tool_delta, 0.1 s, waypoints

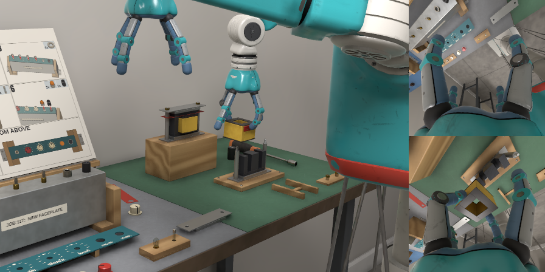R 96 317 1353, -1 100 0, 75 1 -66, 53, tips 0 -33 123, 76 0 121, 0 33 123, -85 0 118. L -85 134 981, 0 100 0, 53 0 85, 126, tips 0 73 123, 73 0 123, 0 -73 123, -73 0 123. Base. Camera 1324, 1 25 97, 100 -3 0

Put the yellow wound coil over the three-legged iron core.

R523499499500501494484t500517494i500500500m500477491r499500500 L499500500500500500500 B500500500
